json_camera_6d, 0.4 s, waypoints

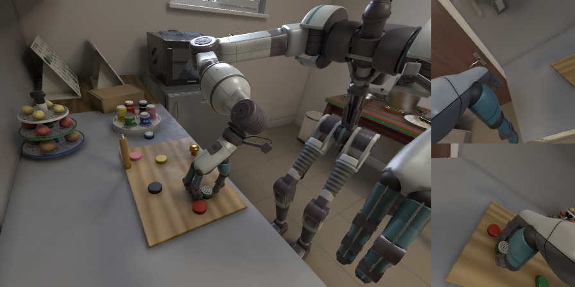R -24 141 641, -10 84 53, -91 14 -39, 38, tips 21 30 153, 30 87 154, 6 88 154. L 223 118 293, -10 84 53, 78 -26 56, 119, tips 22 14 152, 30 -130 154, 6 -130 154. Base. Camera 1311, 10 -84 -53
{"right": {"position": [-0.024, 0.141, 0.641], "rotation": [0.401, 0.522, -0.753, -0.911, 0.140, -0.387], "gripper": 0.038, "thumb": [0.021, 0.030, 0.153], "index": [0.030, 0.087, 0.154], "middle": [0.006, 0.088, 0.154]}, "left": {"position": [0.223, 0.118, 0.293], "rotation": [-0.614, -0.469, 0.634, 0.783, -0.263, 0.563], "gripper": 0.119, "thumb": [0.022, 0.014, 0.152], "index": [0.030, -0.130, 0.154], "middle": [0.006, -0.130, 0.154]}, "base": [0.000, 0.000, 0.000]}

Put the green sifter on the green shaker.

{"right": {"position": [-0.024, 0.136, 0.638], "rotation": [0.401, 0.523, -0.753, -0.911, 0.140, -0.388], "gripper": 0.036, "thumb": [0.021, 0.031, 0.152], "index": [0.030, 0.086, 0.154], "middle": [0.006, 0.089, 0.154]}, "left": {"position": [0.223, 0.118, 0.293], "rotation": [-0.614, -0.469, 0.634, 0.783, -0.264, 0.563], "gripper": 0.119, "thumb": [0.022, 0.014, 0.152], "index": [0.030, -0.130, 0.154], "middle": [0.006, -0.130, 0.154]}, "base": [0.000, 0.000, 0.000]}
